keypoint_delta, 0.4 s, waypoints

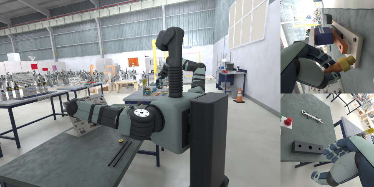R 158 203 1281, 0 100 1, -50 -1 86, 40, tips 12 13 104, 18 66 105, 4 66 105, -10 67 102. L -126 415 945, -53 71 46, -46 22 -86, 13, tips 15 -25 104, 20 -50 106, 5 -50 104, -8 -36 47. Base. Camera 518, -1 19 98, 100 6 0

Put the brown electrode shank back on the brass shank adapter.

R500500500503501497499501505t500501500i500500500m500500500r500500500 L553531506466441531458449508t500481494i498512496m500506498r500500500 B500500500
